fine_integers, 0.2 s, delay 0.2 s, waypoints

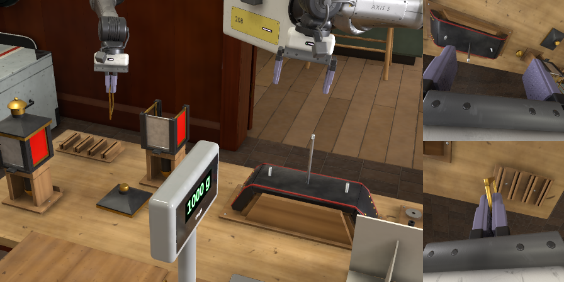R 486 -182 1032, 23 23 -95, 80 -60 5, 3. L 384 455 1243, 15 -1 -99, 63 -77 10, 94. Base. Camera 1217 1155 1681, -56 -67 -48, -77 63 2
48570,-18220,103179,-26795,-13497,-4779,310,38430,45453,124263,28903,10413,2069,9400,0,0,0

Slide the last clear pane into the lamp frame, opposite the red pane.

46583,-13649,111131,-22898,-18898,-3369,11,38427,45457,124262,28906,10413,2066,9400,1,-2,6
